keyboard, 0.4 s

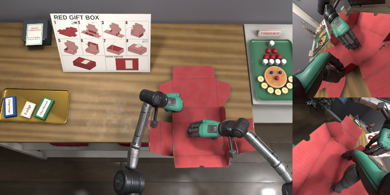R 259 1289 240, -2 100 3, -99 -3 11, 96, tips 16 -12 123, 21 106 124, 5 108 125, -12 107 122, -28 103 103. L 121 1241 351, -1 99 12, -100 -1 2, 0, tips 15 -41 124, 21 -54 125, 4 -53 126, -13 -49 122, -28 -50 109. Base. Camera 2164, 0 95 31, 100 0 0

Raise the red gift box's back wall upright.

R> x8 middle -1 -1 0 L> d1 r6 s23 i23 middle 0 1 -1
